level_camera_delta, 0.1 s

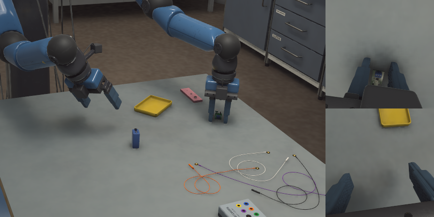R -129 667 1367, 41 82 40, 87 -22 -44, 94. L 213 729 1437, 0 100 0, -99 0 14, 33. Camera 741, 3 44 90, 100 -6 0

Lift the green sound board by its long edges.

R500500500 L500500500500500500480
